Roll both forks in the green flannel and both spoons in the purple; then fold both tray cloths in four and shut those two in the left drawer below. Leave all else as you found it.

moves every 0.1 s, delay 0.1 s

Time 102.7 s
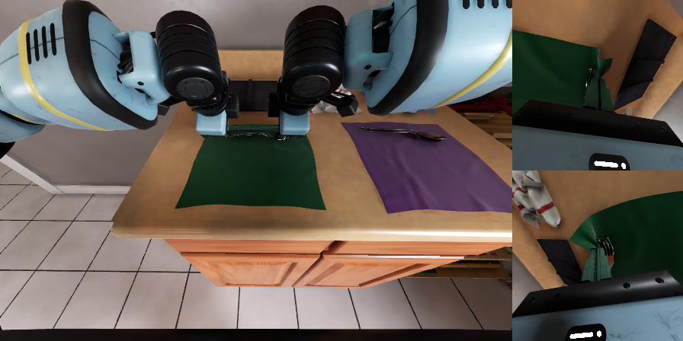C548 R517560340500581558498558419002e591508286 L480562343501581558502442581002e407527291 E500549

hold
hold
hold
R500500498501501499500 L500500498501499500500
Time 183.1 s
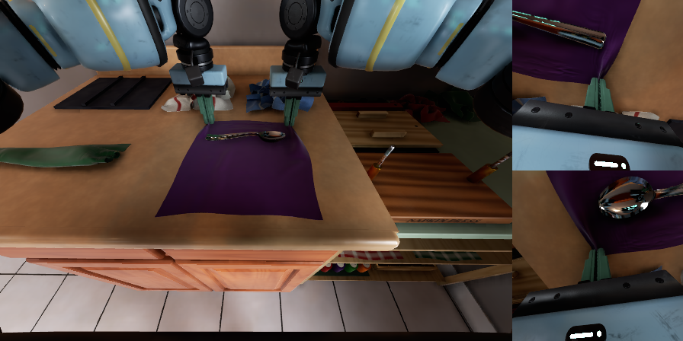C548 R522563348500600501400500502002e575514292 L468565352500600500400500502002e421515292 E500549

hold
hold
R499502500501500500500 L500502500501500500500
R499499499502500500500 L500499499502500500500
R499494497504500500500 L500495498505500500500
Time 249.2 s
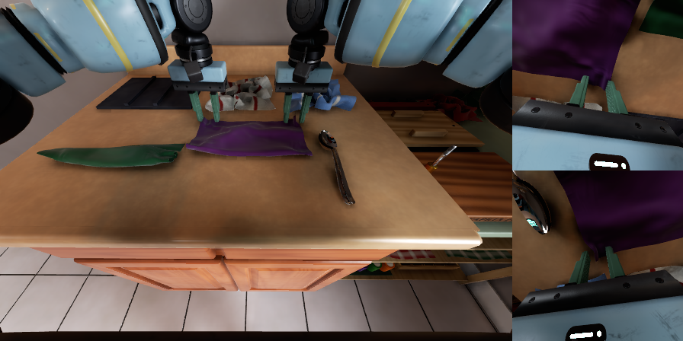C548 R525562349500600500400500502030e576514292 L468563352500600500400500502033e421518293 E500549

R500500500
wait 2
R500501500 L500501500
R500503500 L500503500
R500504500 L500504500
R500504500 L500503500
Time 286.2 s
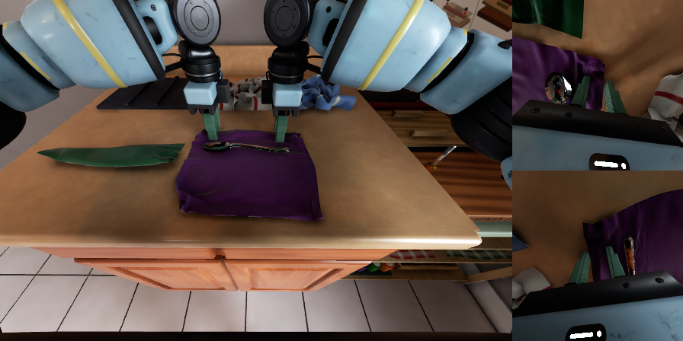C548 R514563335500600500499500400028e578523294 L474565339500600499501501600029e415521292 E500549

hold
hold
L500503500499500500500
hold
R500503500499500499503 L500504500499500500500
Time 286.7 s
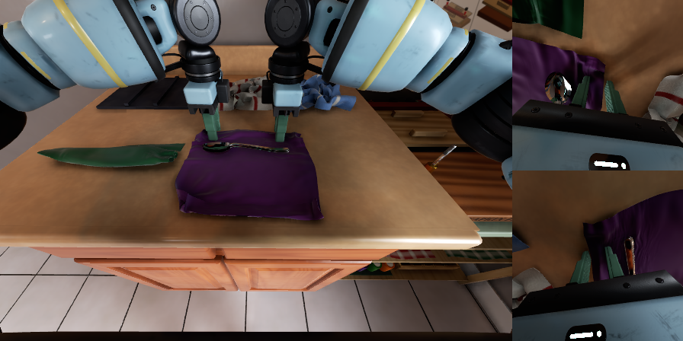C548 R514563335500600500499500400028e578523294 L474565339501600499501501600029e415521292 E500549

hold
R500504500500500500497
hold
hold
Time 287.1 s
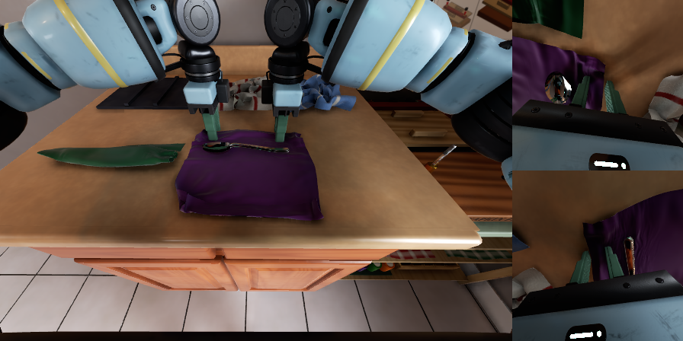C548 R514563335500600500498500400028e578523294 L474565339501600498501502600029e415521292 E500549

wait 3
R500504501499500499503
L500503500499501501500
L500504500498501501500
hold
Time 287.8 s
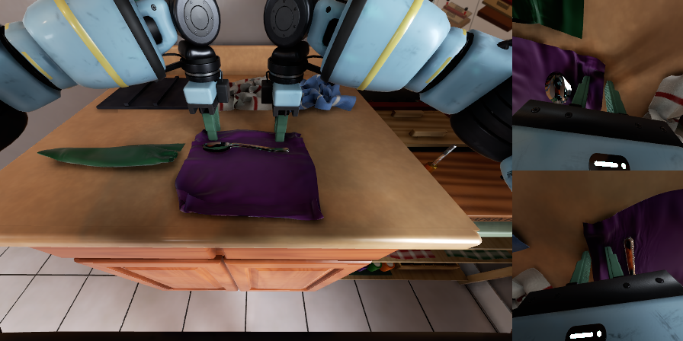C548 R514563335500600499498499400027e577523294 L474565339500600497501503600029e416521293 E500549

R500503500500500500503
R500503500500500500497
hold
hold
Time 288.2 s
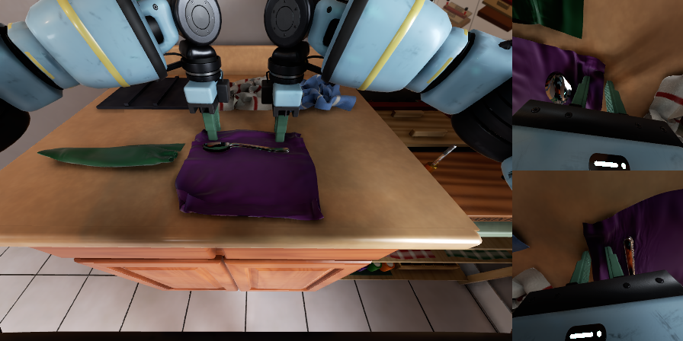C548 R514563335500600500498500400028e578523294 L474565338500600497501503600029e416521293 E500549

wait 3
R500504501499500500503 L500504500500500500500
hold
hold
R501504500500500499497
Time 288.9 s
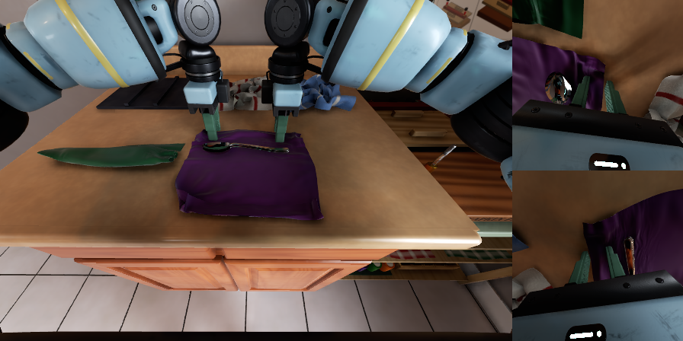C548 R514563335500600499498499400030e578523294 L474565339501600498501502600029e415521293 E500549

hold
hold
R500504501499500500500
hold
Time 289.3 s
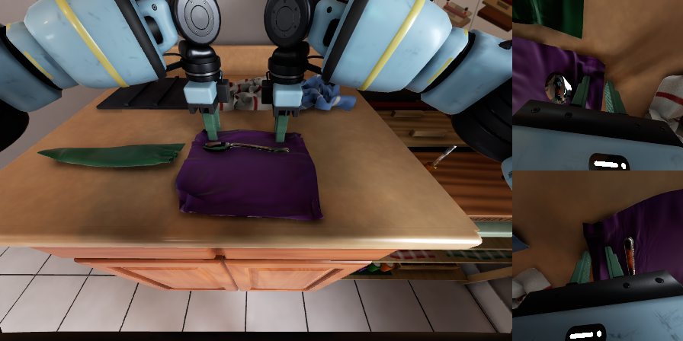C548 R514563335500600499498499400027e578523294 L474565339501600497501503600029e416521293 E500549

hold
R500504500500500499503
hold
hold
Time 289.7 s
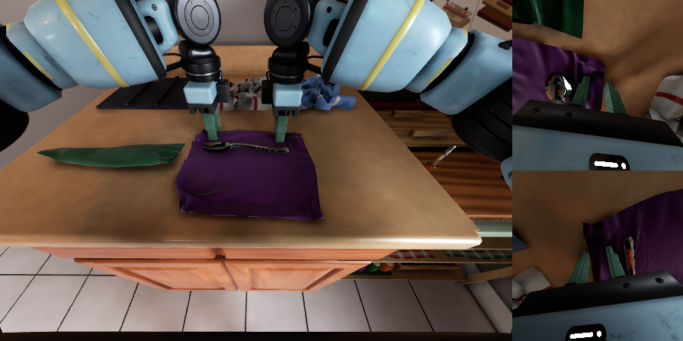C548 R514563335500600500498500400030e578523294 L474565339501600497501503600029e415521293 E500549

R500504501499500500497
hold
hold
R500504500500500500496 L500503500500500500495
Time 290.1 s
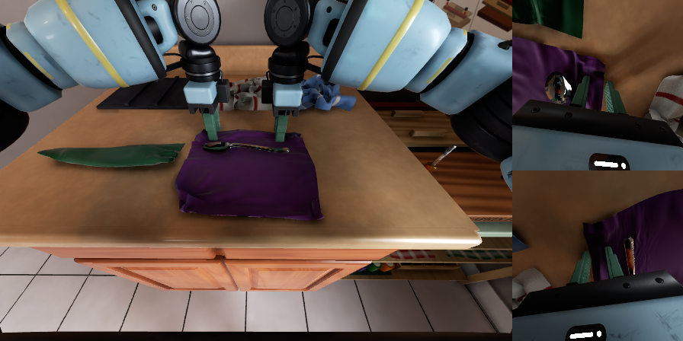C548 R514563335500600499498499400027e578523294 L474565339501600497501503600029e415521293 E500549

hold
L500504500
hold
R500504500499500499495 L500504500500500501496
hold
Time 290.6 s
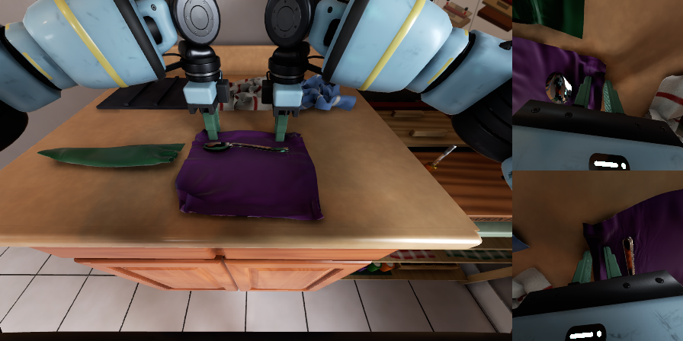C548 R514563335500600500498500400019e578523294 L474565338501600498501502600020e415521293 E500549

R500504500499500500497 L500503500500500500496
R500504499 L500504499
R500504498500500500495 L500504499500500500496
hold
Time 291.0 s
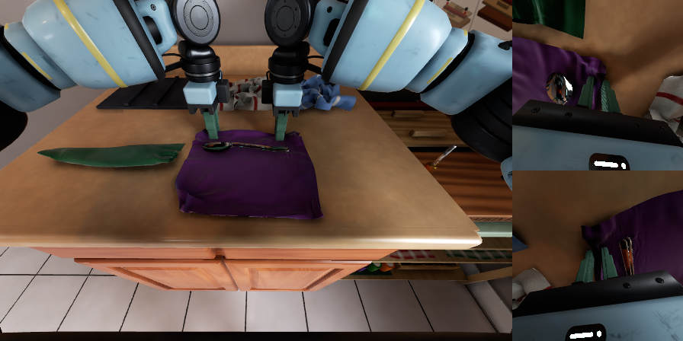C548 R514563335500600499498499400011e578523294 L474565338501600498501502600012e415521292 E500549

R501504499499500499497 L500504499499500501497
R501503499
R500503499500500500497 L500503499500500500497
R500504499500500500500 L500503498
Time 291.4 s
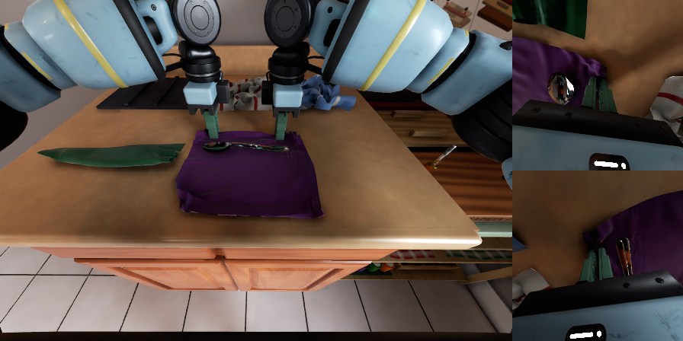C548 R514563334500600499498499400002e578523294 L474565337500600497501503600002e415521292 E500549

R500504499
R500504498 L500504499
R501503498 L500504498
R501503498
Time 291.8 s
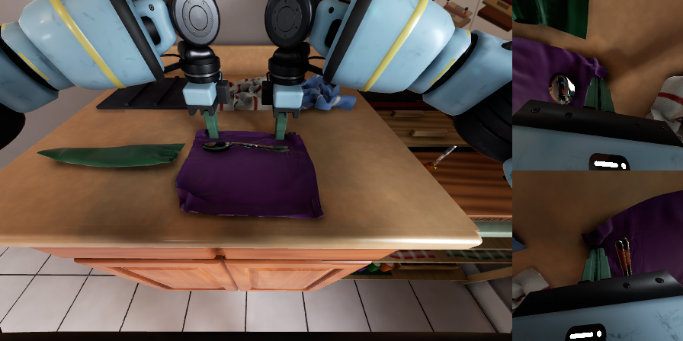C548 R514563334500600500498500400002e579523294 L474565337501600498501502600002e414521292 E500549

hold
hold
hold
R500501499501500499500 L500501498501501501500
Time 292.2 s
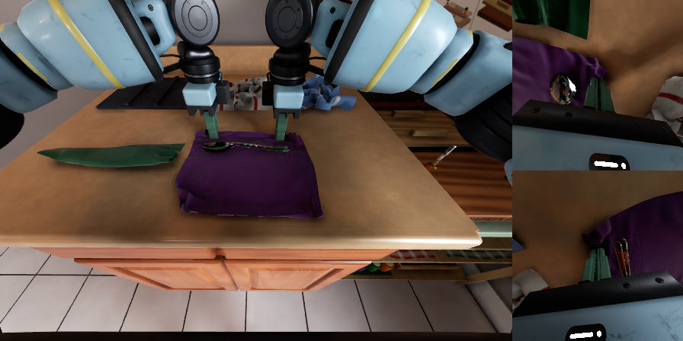C548 R514563333500600500498500400002e579523294 L474565337501600498501502600002e414521292 E500549

R499498498502500499500 L500498497503501501500
R499494497505500500500 L500495497506501501500
R499490496508500500500 L501491497509501500500
R500488495510499500500 L501490495511501500500
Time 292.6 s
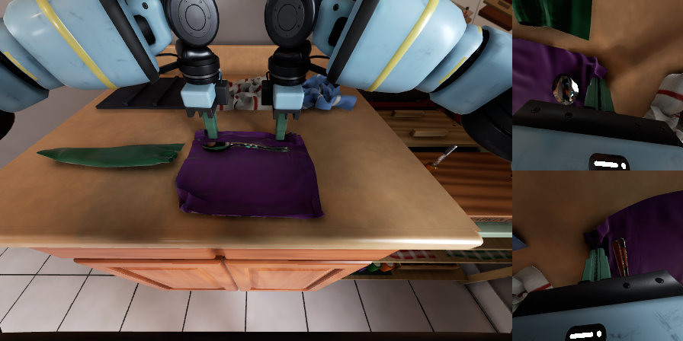C548 R514561332500600507498507400002e581522293 L474563335500600506502494600002e412520291 E500549

R499489495512500500500 L500490494513500500500
R499490494514500500500 L500491493514500499500
R500491492514500499500 L499492493514500499500
R500492491514500500500 L499493492514500500500
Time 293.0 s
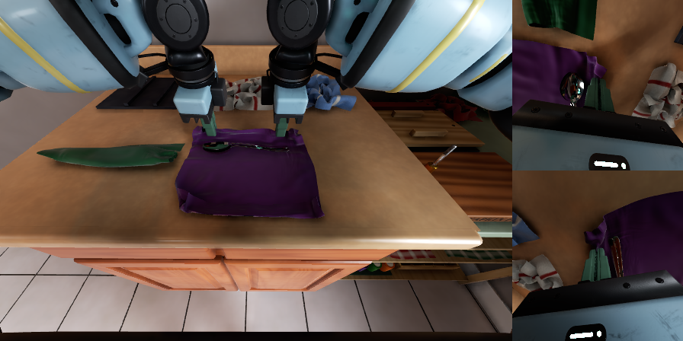C548 R514556329501596526499526404002e585518291 L474558333500596527502473596002e406517288 E500549

R500494491514500500500 L500494491514500500500
R500496490513500500500 L500496490513500500500e490493493
R500498489512500500500e506491495 L499498489513500500500
R500499488512500499500e504492496 L499499488513500499500
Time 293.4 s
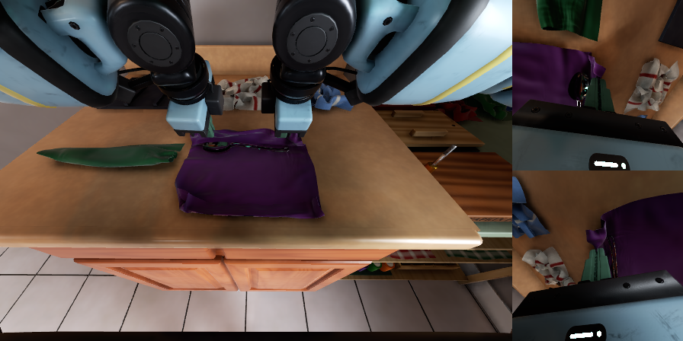C548 R514554325501589545498545411002e589515289 L474556328500589546502454589002e401515285 E500549

R500500487512500499500e503494497 L500501487512500499500
R499501487512500500500 L499501488511500500500
R500503488511500500500 L499502488511500500500
R500504488509500500500 L500504488509500500500
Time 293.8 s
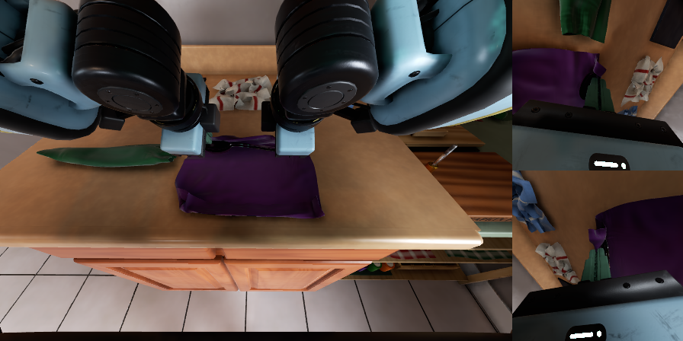C548 R514555319501580561499561420002e590513288 L474556322501579561502439579002e398514283 E500549

R500505487507500500500 L499506488507500500500
R500506488506500499500 L499507488507500500500
R500507488506500499500 L499506488506500500500
R500507489505500500500 L500506489504500500500
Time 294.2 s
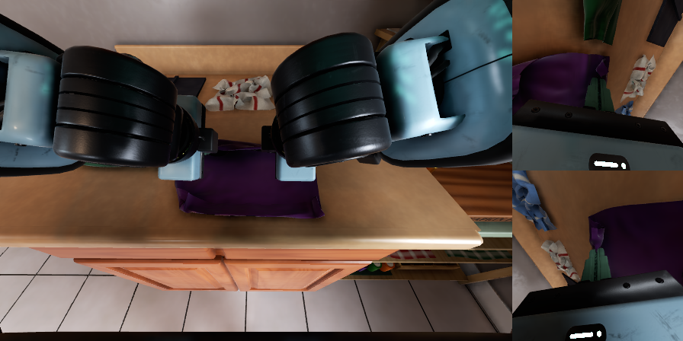C548 R514557314502573568499568427002e589513288 L474559317500573569502431573002e398515283 E500549

R500507490 L500507490502500500500
R500506492 L500507492501500500500
R500505494 L499506494
R500503497
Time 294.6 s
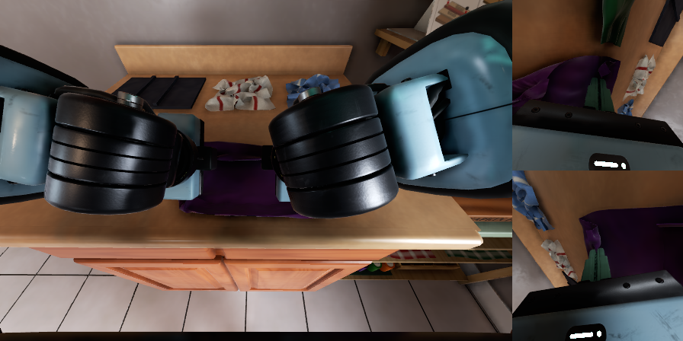C548 R514559310501571570499570429002e588514289 L474561313500571570501430571002e398516284 E500549

hold
hold
R500500500500500500514 L501500500500500500514
hold
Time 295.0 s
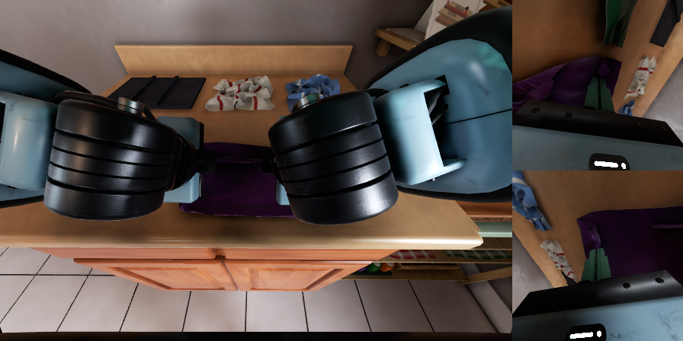C548 R514560310501572570499570428007e588514289 L474562313500571570501430571005e398516284 E500549

R500499500 L500500500
L499503499
hold
R500499500
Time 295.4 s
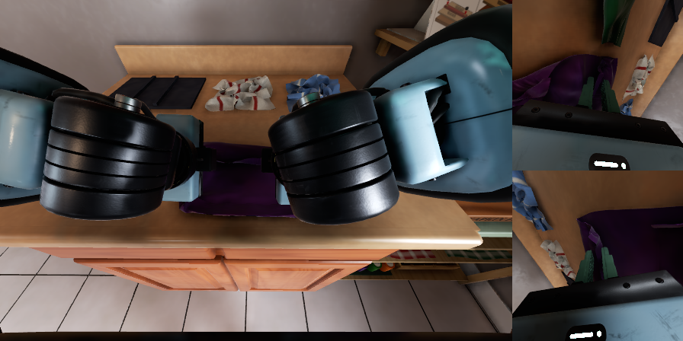C548 R513560310501572570499570429016e588514289 L474561313501571571501429571016e398516284 E500549

hold
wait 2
L500502499
R500500498 L500502497
R500499495 L500501495498501501500
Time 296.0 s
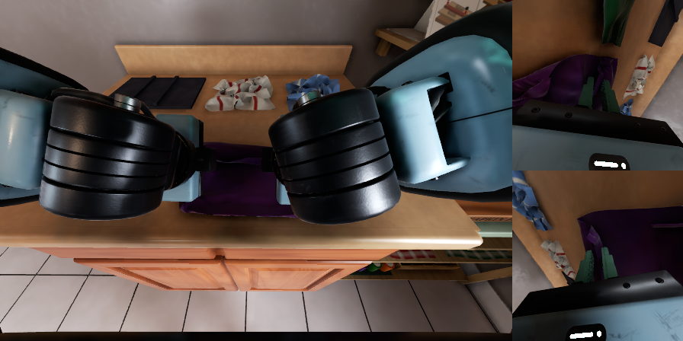C548 R514559310501571570499570429016e588514289 L474561313501571571501429571016e398516284 E500549

R500498492498500500500 L500501492496501500500
R500497491497500500503 L500499490495500500503
R500496490497500500500 L500497489495500500500e501494498
R501495490496500500500 L501496489494500500503e500491497
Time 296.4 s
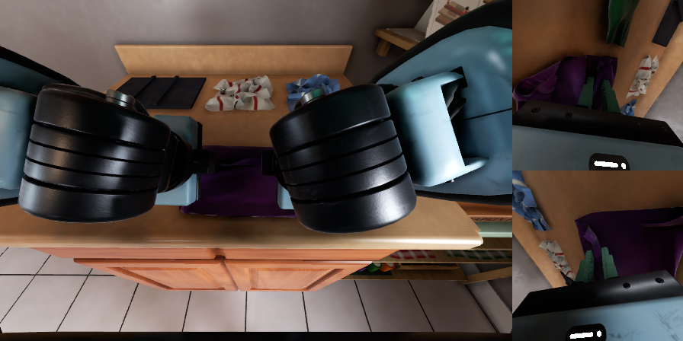C548 R514558306501573568499568427019e588513289 L474560310501574567502433574019e398514283 E500549

R501494490491500500500 L501495490490500500500
R501493490486500501504 L501494490486500501500
R501493490485500501500 L501493490485500501500
R502493490485500500500e504496497 L502493490485500501504
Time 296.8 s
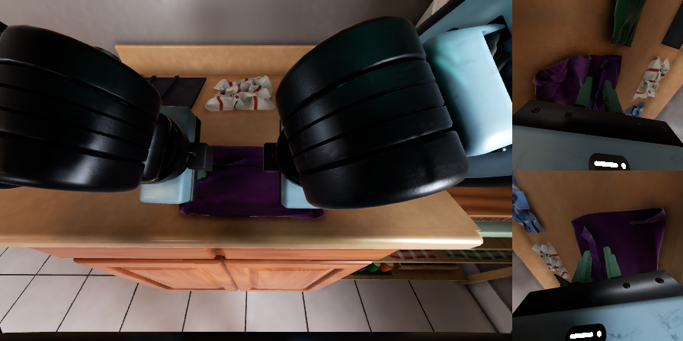C548 R514555302501583556499556417023e590512288 L475558305501584554502446584021e399512282 E500549

R502494490484500500500 L502493490484500500500
R502494489484500500504 L502493489484500500500
R502497488485500500500 L502496487485500501500
R502499486485500500500 L503499485485499501503
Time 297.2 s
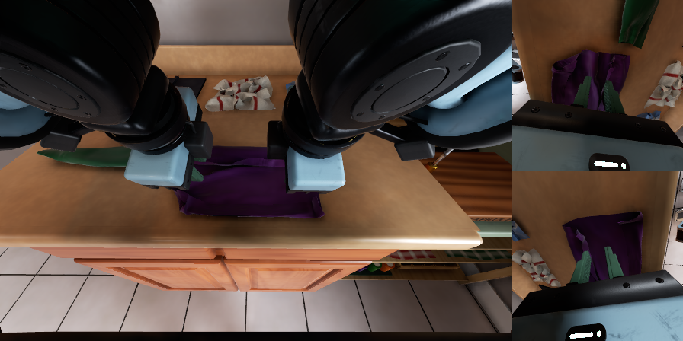C548 R515553297501594535499535406027e591512287 L476555300501594533502467594025e400511283 E500549

R503502484485501500500 L503501483485499501500
R503503483485501500500 L503503482485500500500
R502504482485500501500 L503504483485500500500
R502503483486500501503 L503503484486500501500
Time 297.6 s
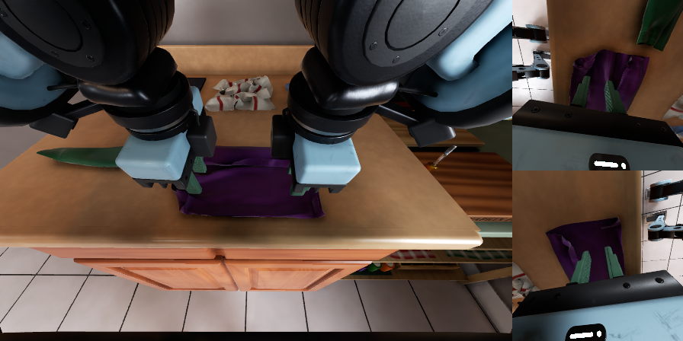C548 R516554290501599514498514401027e591516288 L477555293501599511502489599028e402513285 E500549

R502503487490500500500 L503502487489500501500
R501502491493500500500 L502502491493500500500
L500501495
R500501499
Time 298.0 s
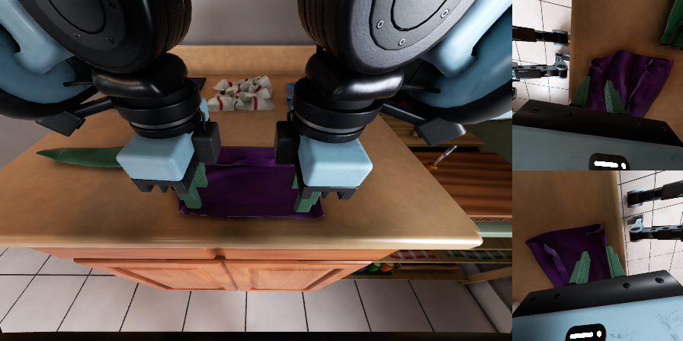C548 R517555285500600499498499400030e592518289 L478556288500600497503503600028e403515286 E500549

hold
hold
R500500500
L500500500
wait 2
R500504499 L500504499e500498499
R500508498 L500508498
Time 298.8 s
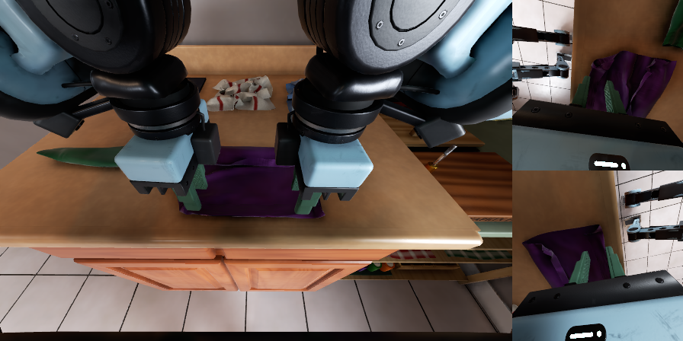C548 R517555285500600500498500400030e592518289 L478556288500600497503503600028e403514286 E500549

R500511497 L500510498500499500500
R500512497 L500512497
R500512497 L500511497
R500509498 L500509498501500500500
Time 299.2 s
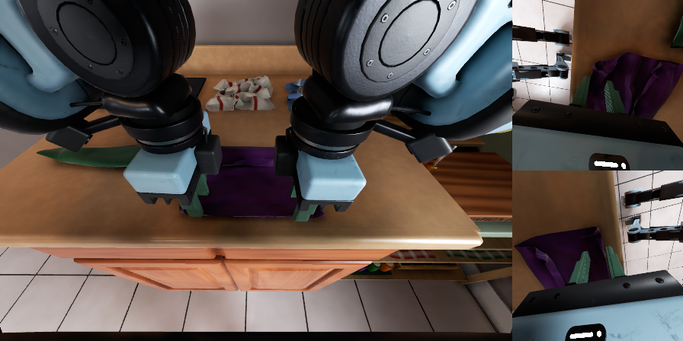C548 R517560284500600500498500400030e592521289 L478561287500600497502503600028e403516286 E500549

R500505499
hold
L500500500
hold
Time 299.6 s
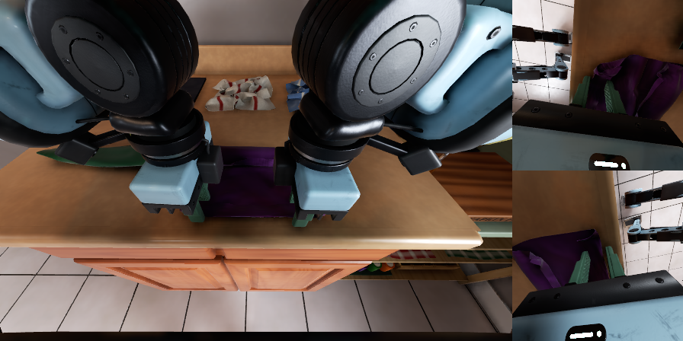C548 R517562283500600500498500400030e593521289 L478563286500600498502502600028e403517286 E500549

hold
R500501500 L500501500
R500502500 L500502500
R500503500 L500503500
R500503500 L500503500
R500503500 L500503500
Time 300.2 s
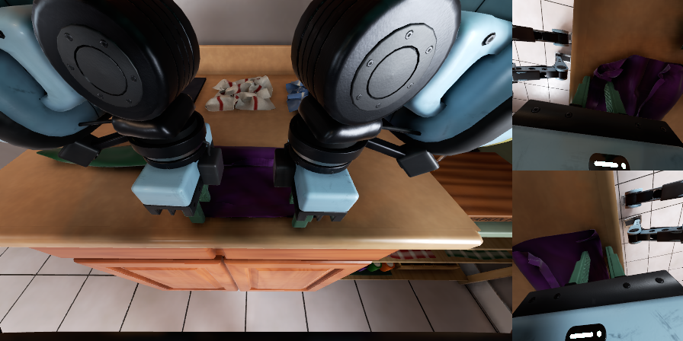C548 R517563283500600500498500400030e593522290 L478563286500600498502502600028e403517287 E500549

R500503500 L500503500
hold
R500502500499500499500
hold
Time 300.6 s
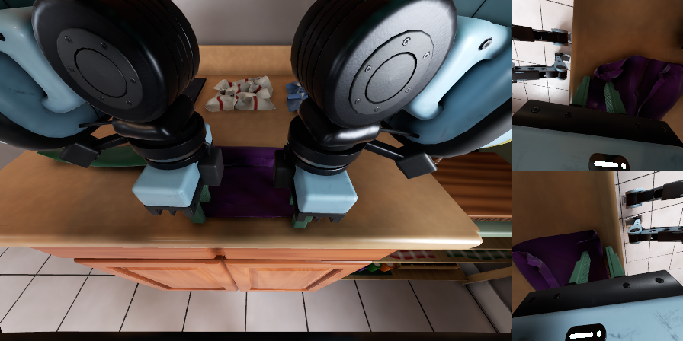C548 R517563284500600500498500400030e592522290 L478564286500600498501502600028e403517287 E500549

hold
R500502500500500500496 L500503500499500500495
hold
R500503500
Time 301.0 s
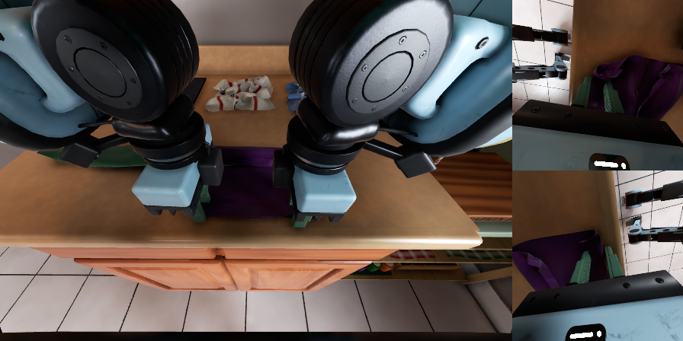C548 R517563284500600500498500400026e592522290 L478564286500600498501502600023e403517287 E500549

hold
R501503500499499500495 L500503500499500501496
R501502501
R500503501499500500495 L500502500499500500496
